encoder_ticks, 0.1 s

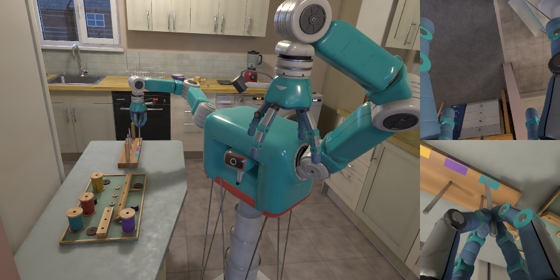R joints 108 138 -101 109 101 -98 -48, 200 -628 206, 0 0 -100, 76 64 0, 1, tips 0 -7 123, 9 0 123, 0 7 123, -5 0 122. L joints 154 71 -117 75 -44 115 -60, 373 339 504, 0 0 -100, 0 -100 0, 126, tips 0 73 123, 73 0 123, 0 -73 123, -73 0 123. Torso joints 427. Base. Camera 783 601 703, -61 -69 -39, -76 64 5
3275,3613,900,3290,3192,930,1498,1,0,-7,123,9,0,123,0,7,123,-5,0,122,3797,2860,714,2906,1543,3361,1364,126,0,73,123,73,0,123,0,-73,123,-73,0,123,427,0,0,2048

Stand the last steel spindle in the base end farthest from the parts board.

3273,3604,873,3170,3168,938,1429,0,1,8,113,-16,-1,105,3,-15,107,15,-1,108,3797,2860,714,2906,1543,3361,1364,126,0,73,123,73,0,123,0,-73,123,-73,0,123,427,0,0,2048
